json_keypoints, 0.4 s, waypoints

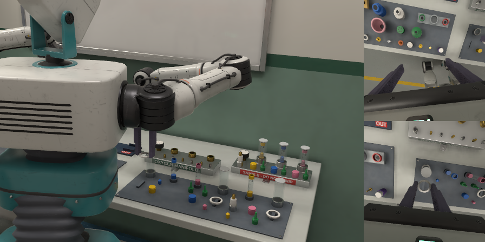R 396 -153 874, 0 0 -100, -31 -95 -1, 40. L 366 141 1008, 0 0 -100, 0 -100 0, 128. Base. Camera -821 -373 1435, 94 8 -34, 9 -100 3
{"right": {"points": [395.2, -153.8, 994.3, 404.9, -124.7, 874.5, 386.5, -181.8, 874.2]}, "left": {"points": [366.0, 141.5, 1127.8, 366.0, 67.4, 1007.8, 366.0, 215.4, 1007.7]}, "base": [0.0, 0.0, 0.000]}

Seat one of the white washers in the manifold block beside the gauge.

{"right": {"points": [474.2, -185.3, 1005.6, 483.3, -158.2, 885.8, 466.1, -211.7, 885.5]}, "left": {"points": [366.2, 141.5, 1127.8, 366.2, 67.5, 1007.8, 366.1, 215.5, 1007.8]}, "base": [-0.1, 0.0, 0.000]}
